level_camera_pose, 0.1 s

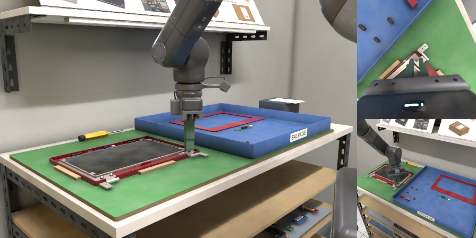R 25 228 823, 0 100 0, 12 0 -99, 13. Base. Camera 1064, 0 20 98, 100 0 0
R506557456500600500512500401013 B500500500

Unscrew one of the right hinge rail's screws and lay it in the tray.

R506557456500600500465500406013
